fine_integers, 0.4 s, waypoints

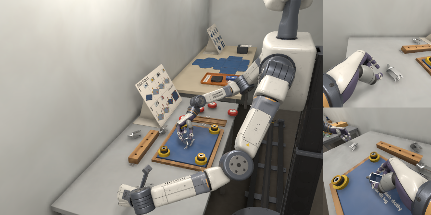R 456 45 61, -37 59 -72, 87 50 -4, 14, tips 15 25 124, 15 66 125, 6 43 65, -10 41 58, -21 40 52. L 527 487 62, 3 -70 -71, -100 -4 0, 7, tips 15 -31 124, 16 -62 125, 7 -43 74, -10 -40 66, -21 -39 59. Base. Camera 88 1218 847, 35 -83 -44, -93 -37 -4
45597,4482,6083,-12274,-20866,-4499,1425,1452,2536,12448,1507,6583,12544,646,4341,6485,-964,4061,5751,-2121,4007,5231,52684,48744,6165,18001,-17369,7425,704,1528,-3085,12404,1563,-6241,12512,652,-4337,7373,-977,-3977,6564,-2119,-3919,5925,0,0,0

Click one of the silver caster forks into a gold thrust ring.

48238,-1680,12364,-16447,-23275,-2214,0,1650,4456,11942,1783,4787,11992,646,4481,6280,-968,4116,5689,-2125,4106,5145,52664,48731,6188,18001,-17371,7427,701,1534,-3096,12404,1553,-6209,12503,646,-4393,7323,-981,-3982,6581,-2099,-3972,5862,0,0,0
